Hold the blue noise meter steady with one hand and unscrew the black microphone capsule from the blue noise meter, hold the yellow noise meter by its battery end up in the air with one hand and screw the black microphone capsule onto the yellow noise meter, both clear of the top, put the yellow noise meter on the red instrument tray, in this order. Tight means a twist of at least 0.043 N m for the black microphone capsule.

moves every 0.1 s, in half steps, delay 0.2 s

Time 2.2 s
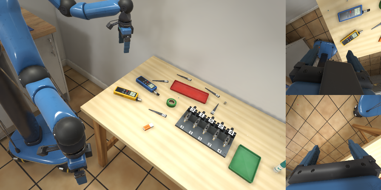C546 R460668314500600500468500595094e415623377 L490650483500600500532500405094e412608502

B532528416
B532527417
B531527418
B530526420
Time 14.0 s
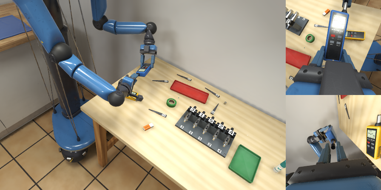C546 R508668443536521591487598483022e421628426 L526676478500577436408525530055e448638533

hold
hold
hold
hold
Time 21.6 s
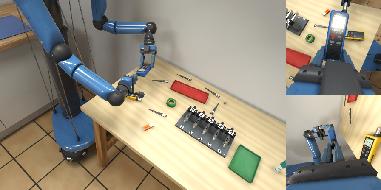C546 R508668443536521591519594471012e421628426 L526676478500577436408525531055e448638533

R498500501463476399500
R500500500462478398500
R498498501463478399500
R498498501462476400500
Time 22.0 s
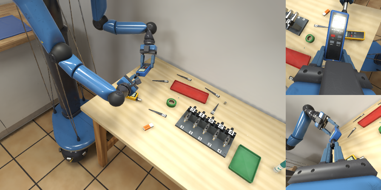C546 R508668443535521591581542459012e421628426 L526676478500577436408525530055e448638533

R500498500462476400500
R500500500463476399500
R498500501462476398500
R498498501462476398500
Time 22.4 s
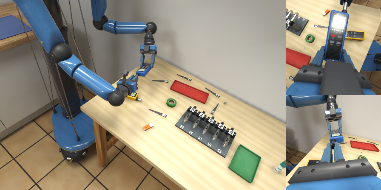C546 R508668443536521591589463474012e421628426 L525676478500577436408525531055e448638533

R498498501463476399500
R498498501462476400500
R498500501462478400500
R498500501462476398500
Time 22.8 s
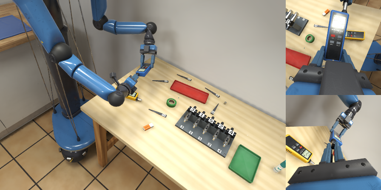C546 R508668443536521591538408506012e421628426 L525676478500577436408525531055e448638533

R498500501462476398500
R500498500462476400500
R498500501462478400500
R497500499463476399500
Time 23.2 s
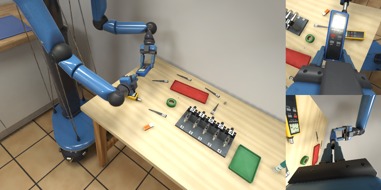C546 R508668443536521591461414535012e421628426 L525676478500577436408525531055e448638533

R497500499463476399500
R499498498460476399500
R498498497460478399500
R498498497463478399500
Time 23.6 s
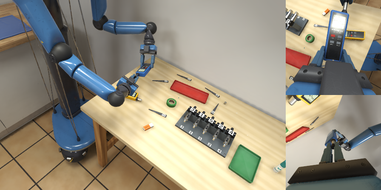C546 R508668443535521591411477540012e421628426 L525676478500577436408525531055e448638533

R498498497463476399500
R498498497460476399500
R498498497465478405500
R498498497480486441500
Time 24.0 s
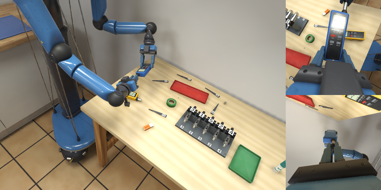C546 R508668443536521591415547523012e421628426 L525676477500577436408526531055e448638533

hold
R498498497498500497500
hold
hold
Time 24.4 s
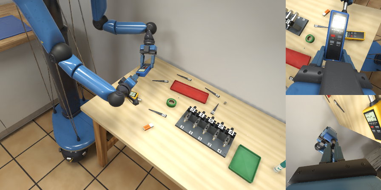C546 R508667443535521591451587499012e421628426 L525676477500577436408525531055e448638533

R499500498501500502510 L501498504500498500500
R501500502502500503508
R501500502502502506500
R501500502505504514500
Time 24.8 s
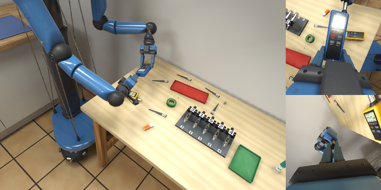C546 R508667443535521591452587499012e421628426 L525676477500577436408526531055e448638533

R500500500517510546500
R500498500531518581500
R500498500537522598500
R498500501538522600500
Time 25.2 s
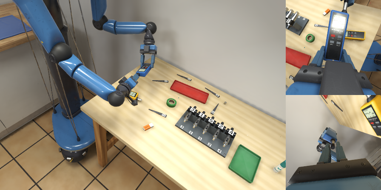C546 R508668443535521591437578506020e421628426 L526676478501577436408525530055e448638533

R498500501538522600500
R500500500537524601500
R500498500537524601500
R498498501538522600500
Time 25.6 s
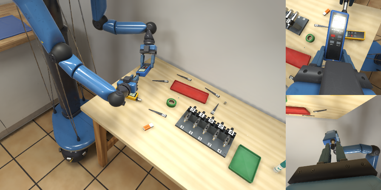C546 R508668443535520591406510534020e421628426 L526676478500577436408525530055e448638533

R498500501538522600500
R500500500538522600500
R500500500538522600500
R500498500537522601500
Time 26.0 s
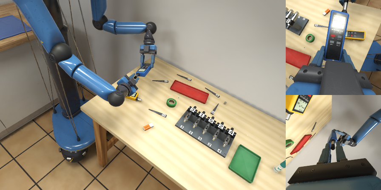C546 R508668443535521591436435540020e421628426 L526676478500577436408525530055e448638533

R500498500537522601500
R498500501538524600500
R498500501538524600500
R500500500538522600500
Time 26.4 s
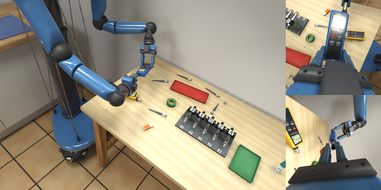C546 R508668443535521591507402520020e422628426 L526676478500577436408525530055e448638533

R500498500538522600500
R500498500538524602500
R500500500538524602500
R498500501538522600500
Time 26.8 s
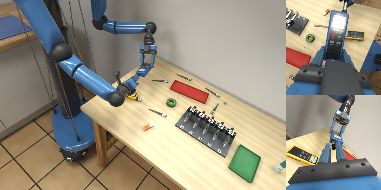C546 R508668443535521591573434487020e422628426 L526676478500577436408525530055e448638533

R498498501538522600500
R499498498538522600500
R499500498537524601500
R500500500537524601500
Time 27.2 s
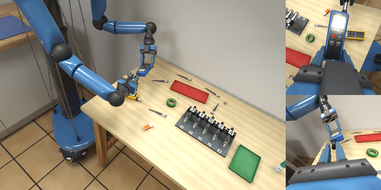C546 R508668443535521591592509462020e421628426 L526676478500577436408525530055e448638533

R498500501538522600500
R498498501537522598487
R500498500537522598500
R500500500534520590500
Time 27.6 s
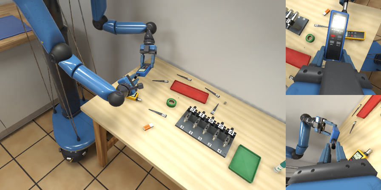C546 R508668443535521591550578463020e421628426 L526676478500577436408525530055e448638533

R500500500522514558500
R500500500506504515500
R498500501484492462500
R498498501468482420500
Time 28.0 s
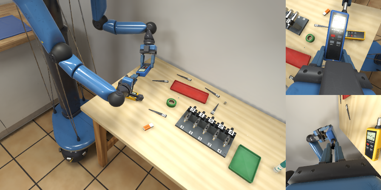C546 R508668443536520591490598482012e421628426 L526676478500577436408525530055e448638533

R498500501463478402500
R500500500463476399500
R500498500462476400500
R500498500462478400500
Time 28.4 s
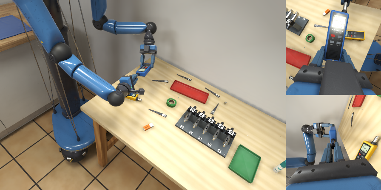C546 R508668443536521591538586465012e421628426 L525676478500577436408525530055e448638533

R498500501463478399500
R498500501463476399500
R500498500462476398500
R500498500462476398500
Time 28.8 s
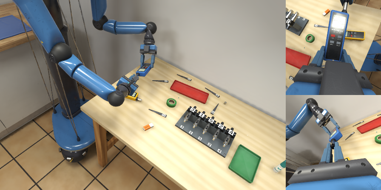C546 R508668443536521591589523460012e421628426 L525676478500577436408525530055e448638533

R498498501463476399500
R498498501463476399500
R498500501462478400500
R498500501462478400500
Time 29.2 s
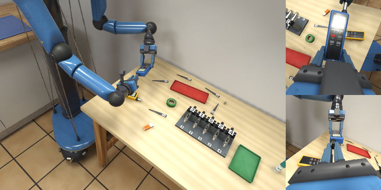C546 R508668443535521591581444481012e421628426 L525676478500577436408525531055e448638533

R498500501462476398500
R500498500462476398500
R498498501460476399500
R498500501462476400500
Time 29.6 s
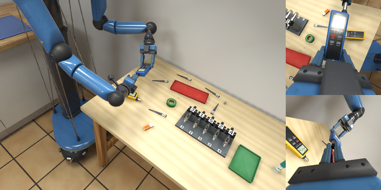C546 R508668443536521591519403514012e421628426 L525676478500577436408525531055e448638533

R498500501463476399500
R498500501463478399500
R497500499460478399500
R497498499460476399500
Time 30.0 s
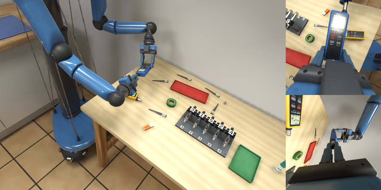C546 R508668443535521591445426538012e422628426 L525676478500577436408525531055e448638533

R499498498462476400500
R499500498463476399500
R498500497463476399500
R498498497462478400500 L500498500
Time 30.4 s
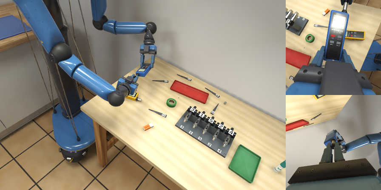C546 R508667443535521591407498537012e421628426 L525676478500577436408526531055e448638533

R498498497460478399500
R498498497465478405500
R498498497480486441500
R498498497493496478500
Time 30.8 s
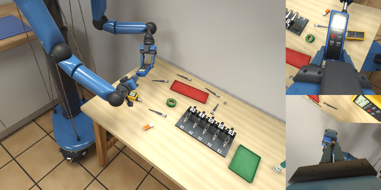C546 R508668443536521591430571511012e421628426 L525676477500577436408526530055e448638533

hold
hold
R500500500501500502510
R501500502501500502509
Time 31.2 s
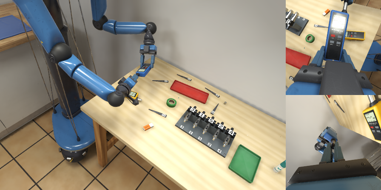C546 R508667443536521591451587499012e421628426 L525676477500577436408526530055e448638533

R501500502502500506500
R499500503505504514500
R499500503517512546500
R500498500531518581500
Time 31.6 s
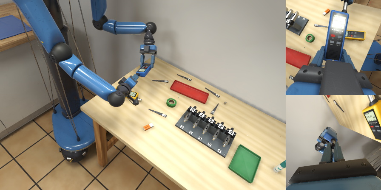C546 R508668443535521591449586500017e422628426 L526676478501577436408526530055e448638533

R500498500536522596500
R500500500538522600500
R498500501540522601500
R500498500537522601500
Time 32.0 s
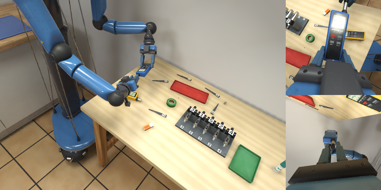C546 R508668443536521591412539525021e421628426 L526676478500577436408525530055e448638533

R500498500537524601500
R500498500538524600500
R498500501538522600500
R500500500538522600500
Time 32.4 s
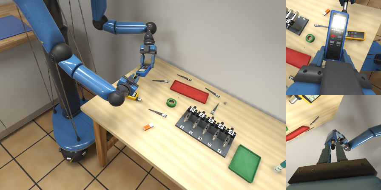C546 R508668443536521591418460541021e421628426 L526676478500577436408525530055e448638533

R500500500538522600500
R500500500537522601500
R498498501537522601500
R498498501538524600500
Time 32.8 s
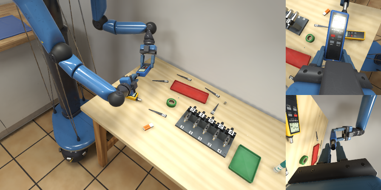C546 R508668443535521591478407530021e421628426 L526676478500577436408525530055e448638533

R498500501538524600500
R499500498538522600500
R500498500540522601500
R500498500538524602500
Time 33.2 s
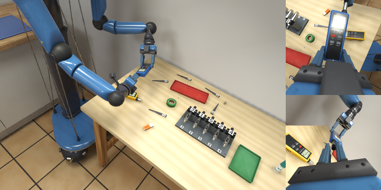C546 R508668443535521591552415499021e421628426 L525676478500577436408525530055e448638533

R500500500537522601500
R498500501538522600500
R498498501538524600500
R498500501537524601500
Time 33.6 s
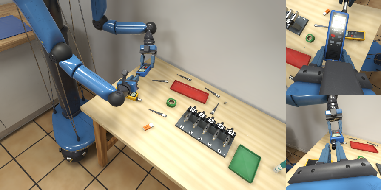C546 R508668443535521591593479469021e422628426 L526676478500577436408525530055e448638533

R500500500538522600500
R500498500538522600500
R500498500537522601500
R500500500537522601486
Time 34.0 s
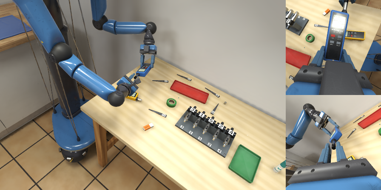C546 R508668443535520591572556460021e421628426 L525676478500577436408525530055e448638533

R500500500537524598500
R497500499534522590500
R497500499521512556500
R500498500506502515500
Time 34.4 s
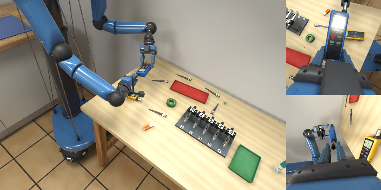C546 R508668443535521591514595473021e421628426 L526676478500577436408525530055e448638533

R500498500485492464500
R500500500469482419500
R498500501463478402500
R500498500463478399500
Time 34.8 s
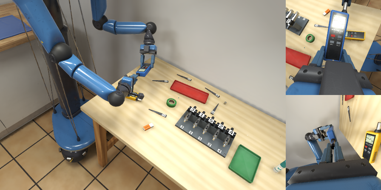C546 R508668443535521591510596474012e421628426 L526676478500577436408525530055e448638533

R498498501462476398500
R500498500460476399500
R500500500463478399500
R498500501463478399500
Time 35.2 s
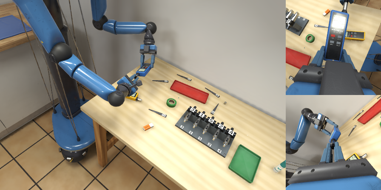C546 R508668443535521591576551459012e421628426 L525676478500576436408525530055e448638533

R498498501460476399500
R498498501460476399500
R500498500463476399500
R498500501463476399500
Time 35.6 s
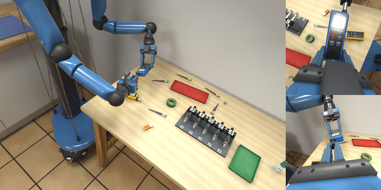C546 R508668443536521591591472471012e421628426 L525676478500576436408525531055e448638533

R498500501462476400500
R498500501462478400500
R498498501463476399500
R498498501462476398500
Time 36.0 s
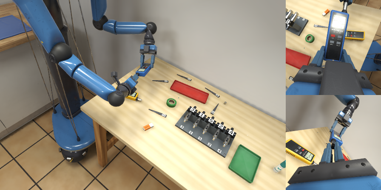C546 R508668443536521591547412502012e421628426 L525676478500577436408525531055e448638533

R498500501460476399500
R498500501462478400500
R498500501463476399500
R498500501463476399500
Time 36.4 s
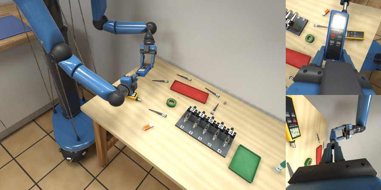C546 R508668443536521591471410532012e421628426 L525676478500577436408525531055e448638533

R500498500462478400500
R499498498460478399500
R497500499462476398500
R496500498463476399500
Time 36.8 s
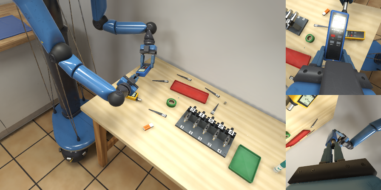C546 R508667443536521591415467541012e421628426 L525676478500577436408526531055e448638533

R498498497462478400500
R498498497460478399500
R498498497462476398500
R498498497465478405500
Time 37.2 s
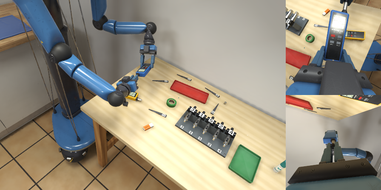C546 R508667443536521591415547523012e421628426 L525676477500577436408526530055e448638533

R499498496478486442500
R498500497492496481500
hold
R498498497500500500500
